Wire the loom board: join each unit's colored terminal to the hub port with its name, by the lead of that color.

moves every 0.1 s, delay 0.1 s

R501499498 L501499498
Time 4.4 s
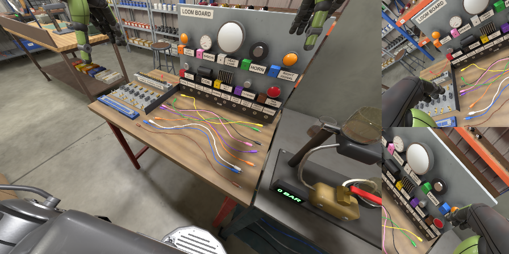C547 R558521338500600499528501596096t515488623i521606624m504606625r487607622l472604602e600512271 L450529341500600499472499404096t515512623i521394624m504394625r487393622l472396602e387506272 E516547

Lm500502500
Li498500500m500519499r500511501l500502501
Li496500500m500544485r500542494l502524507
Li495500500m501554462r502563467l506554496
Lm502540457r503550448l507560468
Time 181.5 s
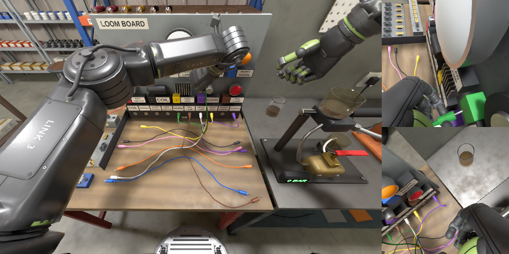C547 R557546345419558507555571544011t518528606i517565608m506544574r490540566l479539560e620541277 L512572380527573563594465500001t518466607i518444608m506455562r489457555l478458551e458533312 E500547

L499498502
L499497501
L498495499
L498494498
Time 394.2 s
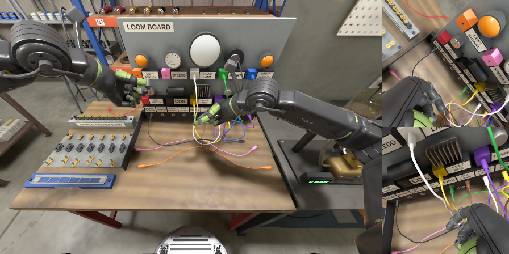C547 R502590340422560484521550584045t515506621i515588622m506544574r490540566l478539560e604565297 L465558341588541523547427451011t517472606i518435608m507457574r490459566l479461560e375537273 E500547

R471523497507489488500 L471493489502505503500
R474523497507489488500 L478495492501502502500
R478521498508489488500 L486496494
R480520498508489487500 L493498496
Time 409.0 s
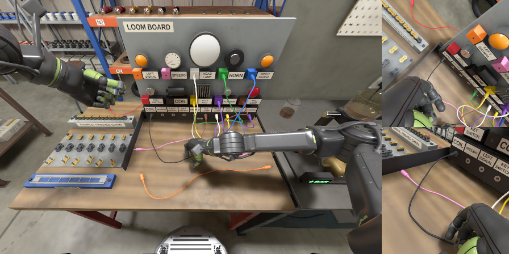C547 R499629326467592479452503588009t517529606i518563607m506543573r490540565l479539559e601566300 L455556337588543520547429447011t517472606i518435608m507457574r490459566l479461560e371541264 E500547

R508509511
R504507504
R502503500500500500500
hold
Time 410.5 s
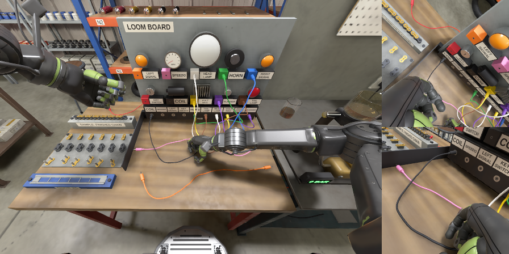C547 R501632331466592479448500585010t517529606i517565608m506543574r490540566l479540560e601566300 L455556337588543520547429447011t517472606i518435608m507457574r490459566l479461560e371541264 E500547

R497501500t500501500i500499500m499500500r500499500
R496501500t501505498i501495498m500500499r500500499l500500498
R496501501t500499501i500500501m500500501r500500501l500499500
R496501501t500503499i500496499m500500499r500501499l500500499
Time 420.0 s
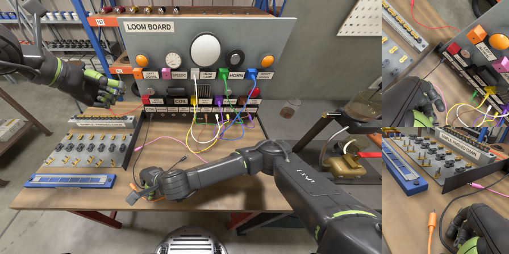C547 R456637297467592479448500585013t518526606i518566608m506543575r490541566l478539559e560591306 L455556337588543520547429447011t517472606i518435608m507457574r490459566l479461560e371541264 E500547

R501493499t499499501
R501488499t499500501
R500485499t500502500
R500486499t500503499
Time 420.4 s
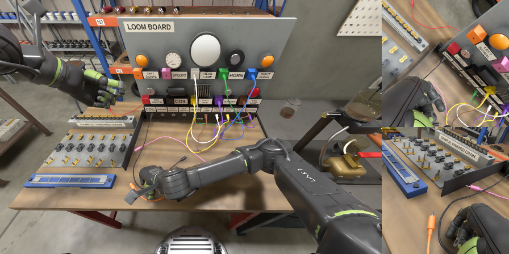C547 R456633297467592480448500585013t517526607i518565608m506543575r490541566l478539560e560589307 L455556337588543520547429447011t517472606i518435608m507457574r490459566l479461560e371541264 E500547

R501491499
hold
hold
R501493500
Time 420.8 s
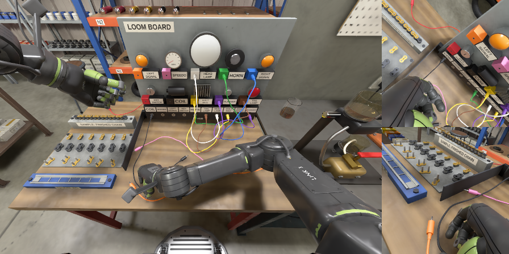C547 R457631297467592480448500585011t517528606i518565608m506543575r490541566l478539560e560588308 L455556337588543520547429447011t517472606i518435608m507457574r490459566l479461560e371541264 E500547

R502487500499502501500
R504484500496505503500
R506485501493508504500
R509482502491510505500
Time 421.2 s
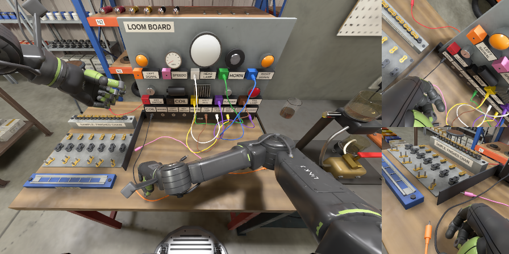C547 R458625298462590477454503589011t517528606i518565608m506543575r490541566l478539560e562587308 L455556337588543520547429447011t517472606i518435608m507457574r490459566l479461560e371541264 E500547

R512480503490512506500 L502500499
R515478506489513507500 L506505498
R518477508488513507500 L511512496
R521476512488513507500 L516519496501501502500
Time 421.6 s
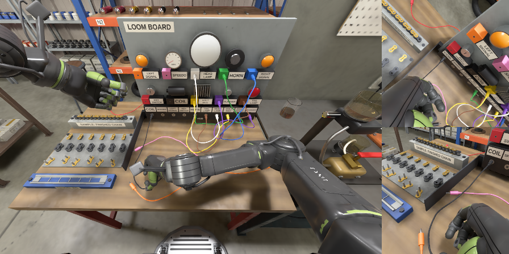C547 R463616300449581471470515594011t517528606i518565608m506543575r490541566l478539560e569588307 L457559336588543520547429447011t517472606i518435608m507457574r490459566l479461560e371541265 E500547

R523476516489513507500 L520526498502501505500
R526475521489513506500 L525533503503502509500
R529474524489513506500 L528538508504503512500
R533473524489513507500 L530540509504504515500e521495538
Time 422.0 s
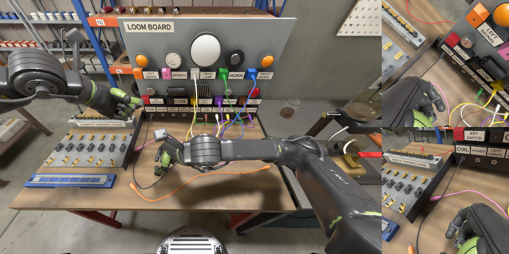C547 R473605309436571470487529595011t517528606i518565608m506543575r490541566l478539560e581585305 L466573338583553519553437443011t517472606i518435608m507457574r490459566l479461560e376541275 E500547

R535473523489513507500 L530542506505504516500e526496540
R538472520489513507500 L528541501506504517500e529499539
R540471518489513507500 L525540497506505517500e532502537
R542471517489513506500 L522537495506505517500
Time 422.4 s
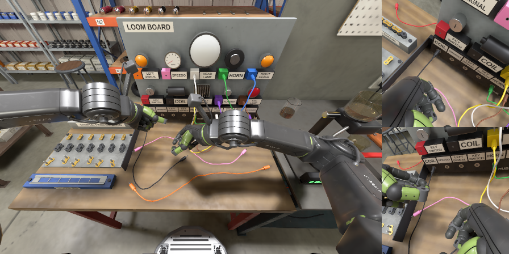C547 R488592318423558473502544590011t517528606i518565608m506543575r490541566l478539560e596580299 L477592339569570518561456434011t517472606i518435608m507457574r490459566l479461560e388540291 E500547

R543471516489513506500 L520535494505504517500
R544472514490512506500 L518534492505504517500
R545472511490511506500 L516533491506504517500
R545473509490511506500 L513531488506504517500
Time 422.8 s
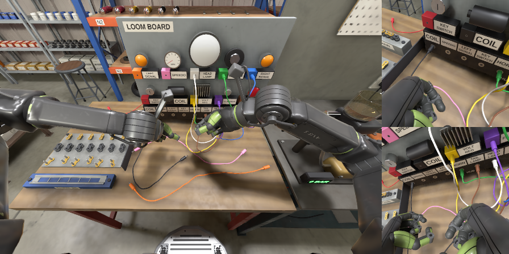C547 R506580325414547480514559580011t517528606i518565608m506543575r490541566l478539560e610573289 L484608336551584520565478427011t517472606i518435608m507457574r490459566l479461560e403543304 E500547

R545473507491511506500 L510529486505505517500
R545473507492510505500 L508528484505504515500
R545474508491510505500 L506527482504503512500e536513514
R544475510491510505500 L504526483502502507500e525513510
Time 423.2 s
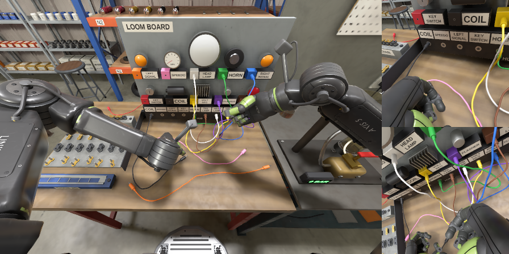C547 R526568330408538489520570568011t517528606i518565608m506543575r490541566l478539560e621567277 L487621330532591524563498422011t517472606i518435608m507457574r490459566l479461560e419548312 E500547

R544475513492509504500e512488482 L502525485
R543476516493508504500e509491486 L500521490
R542478516493508504500e505494492 L499518494
R541475516494508504500 L500506499
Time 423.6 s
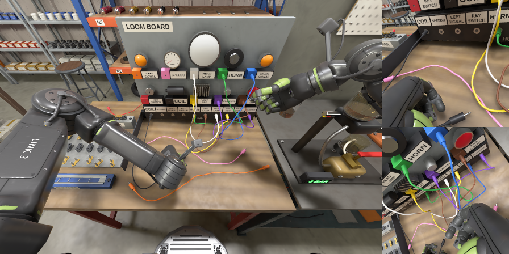C547 R545558337405530497524579557011t517528606i518565608m506543575r490541566l478539560e625562270 L488631326531592524562500422011t517472606i518435608m507457574r490459566l479461560e424555314 E500547

R538480515493508504500
R533482514495506502500
R527485511498503501500
R519488508
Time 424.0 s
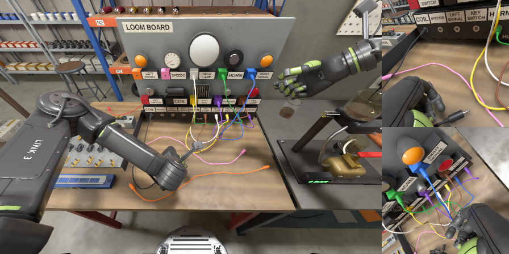C547 R561550344404526503525584549011t517528606i518565608m506543575r490541566l478539560e625560270 L488631326531592524562500422011t517472606i518435608m507457574r490459566l479461560e424556314 E500547

R514492506
R506495502
R501497500
hold
